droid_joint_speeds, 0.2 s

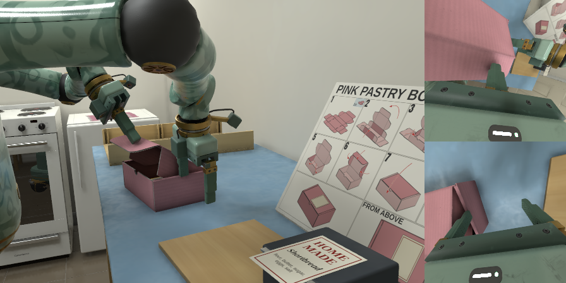R joints 99 45 -108 107 106 -69 82, 478 -167 69, 11 23 -97, 0 -97 -23, 110. L joints 76 26 -76 128 81 -93 131, 397 -30 157, 34 -49 -80, 0 -86 52, 0. Torso joints 335. Base. Camera 122 -868 317, 49 85 -20, 86 -50 -4

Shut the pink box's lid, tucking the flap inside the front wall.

[0.00, 0.00, 0.00, 0.01, 0.00, 0.00, 0.00, 0.00, -0.29, 0.05, -0.11, 0.02, 0.08, 0.24, -0.27, 1.00, 0.000, 0.000, 0.000, 0.00]
